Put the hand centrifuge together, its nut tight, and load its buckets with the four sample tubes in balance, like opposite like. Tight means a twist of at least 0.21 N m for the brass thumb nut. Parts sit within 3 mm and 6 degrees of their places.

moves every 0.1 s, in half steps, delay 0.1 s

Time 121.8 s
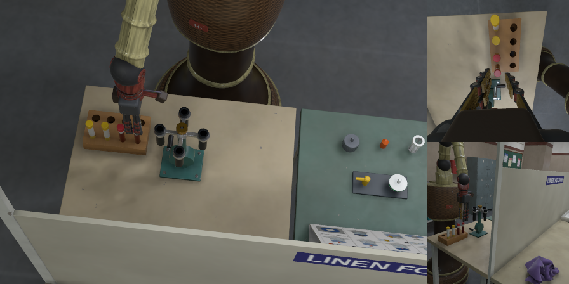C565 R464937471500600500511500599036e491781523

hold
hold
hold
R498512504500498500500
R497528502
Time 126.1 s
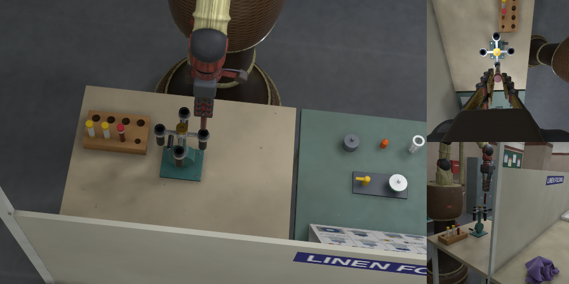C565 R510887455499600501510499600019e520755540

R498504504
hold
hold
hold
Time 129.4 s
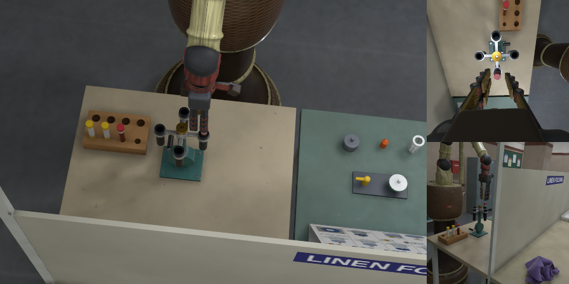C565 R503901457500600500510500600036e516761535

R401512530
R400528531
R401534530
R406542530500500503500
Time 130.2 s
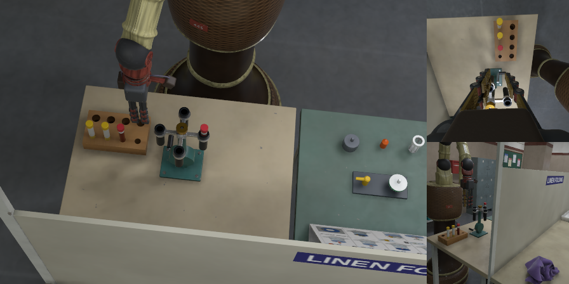C565 R465916468501600500510500600036e495770531

R439578521
R457574515
R475564510
R492544506
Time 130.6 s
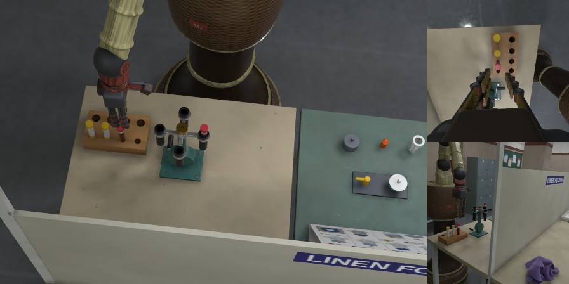C565 R453932472501600500510500600036e486780526

R500528503
R501512502
hold
hold
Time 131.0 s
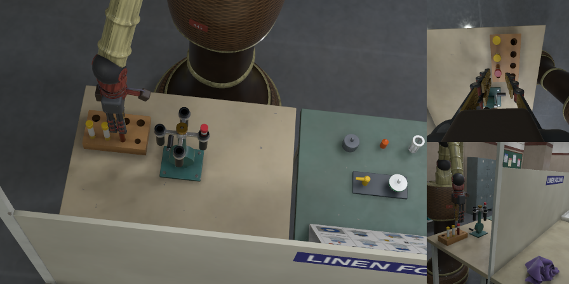C565 R453938472500600500510500600036e485783524

hold
hold
R501498502
R503498500
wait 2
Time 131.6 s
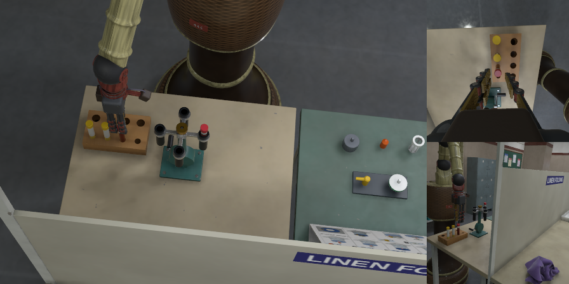C565 R453938472500600500510500600036e485783524

hold
R500512503500502500500
R498528501
R500534503
R498526501
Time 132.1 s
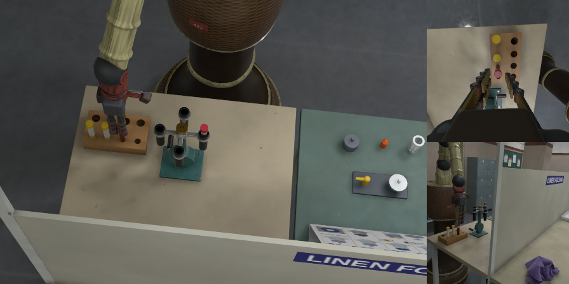C565 R453942472500600500510500599036e484786522

R500514503
hold
hold
R501496504500500500475
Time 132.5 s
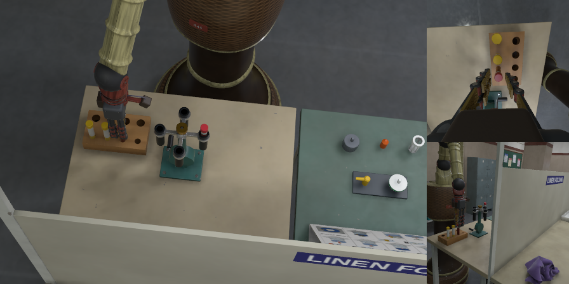C565 R453945471500600500510500599036e483788521

hold
hold
hold
hold
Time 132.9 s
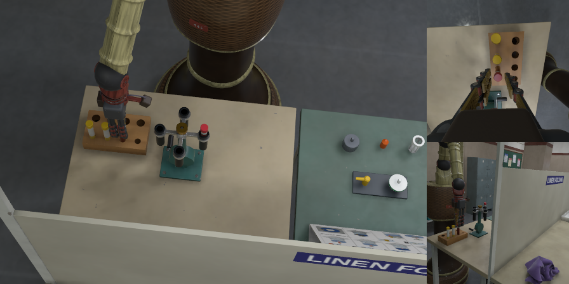C565 R453945472500600500510500599032e483788521

hold
hold
hold
hold
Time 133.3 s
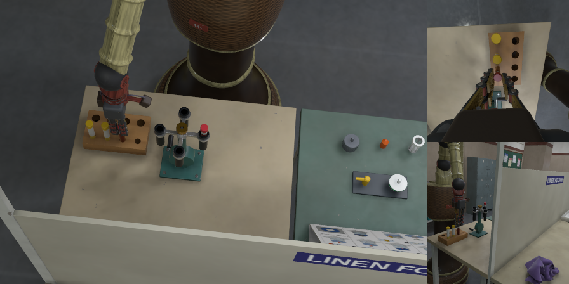C565 R453945472500600500510500599019e483788521

hold
R500478500
R501456502
R498430501
R502414503
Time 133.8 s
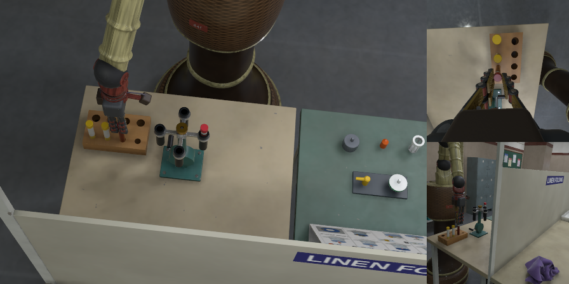C565 R453938472500600500510500599019e485783524

R507398500
R513392498
R521392492
R530396487
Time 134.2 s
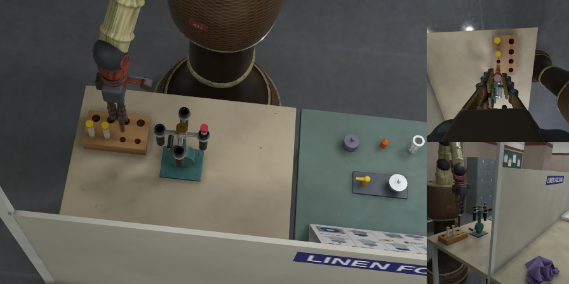C565 R455916471500600499511501599019e492770533

R542400483
R548402478
R559408476
R564416472
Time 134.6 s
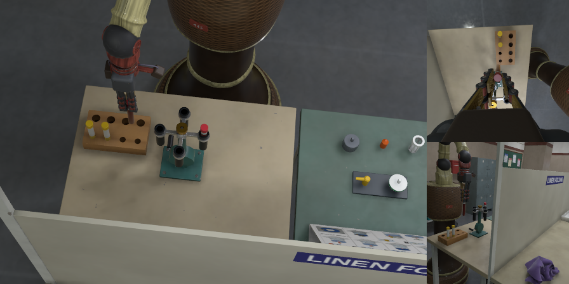C565 R465897466499600500511500599019e501760539

R566430473
R564446472
R553472478
R537490484
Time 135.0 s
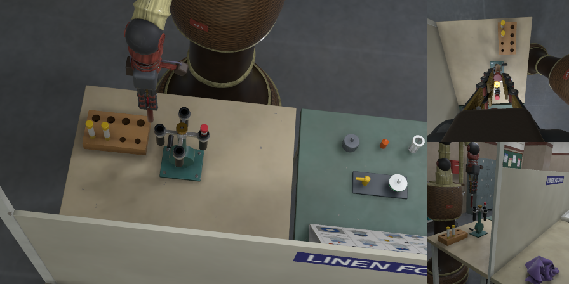C565 R477886460499600500511500599019e507757541

R521508492
R507514500
R501510504
R500502503
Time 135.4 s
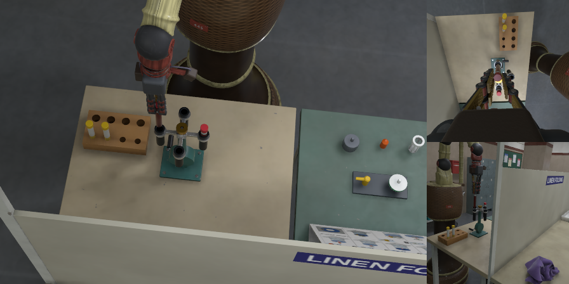C565 R481888458500600501511499599019e509757539

hold
hold
R502504503497500500500
R502510503
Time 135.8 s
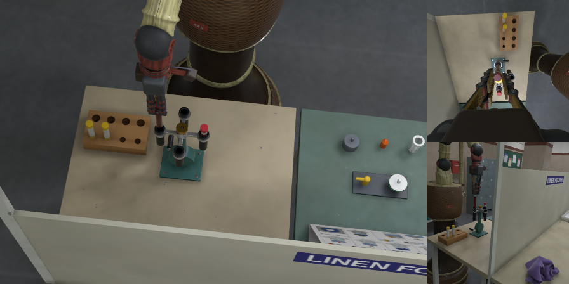C565 R481889458500600500511500599019e509757539

R502514503499500498500
R500516503
R498526504
R498536504
